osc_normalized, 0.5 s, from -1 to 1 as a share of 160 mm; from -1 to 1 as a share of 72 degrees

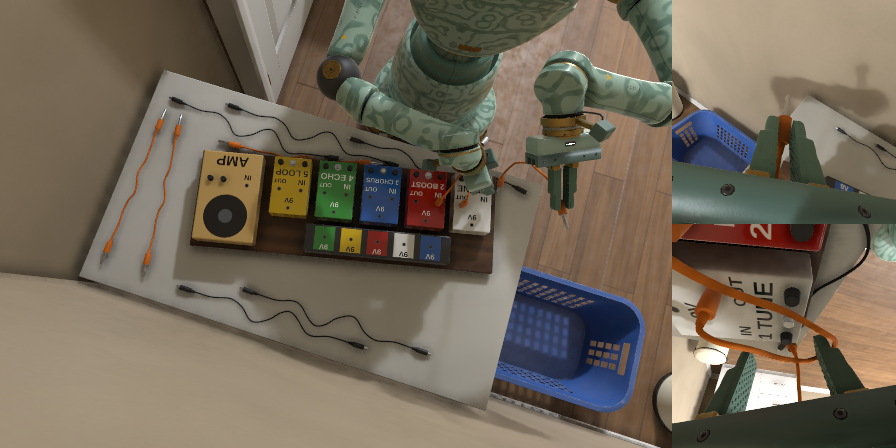R 537 50 895, -4 50 -87, -93 -34 -15, 58. L 626 135 1105, 84 28 -46, 32 -95 1, 12. Base. Camera 881 -228 1944, -17 -3 -98, -17 98 0

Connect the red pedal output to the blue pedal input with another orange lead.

[0.000, 0.000, 0.000, 0.000, 0.000, 0.000, -0.05, 0.005, -0.010, -0.061, 0.000, 0.000, 0.000, 1.00, 0.000, 0.000, 0.000]
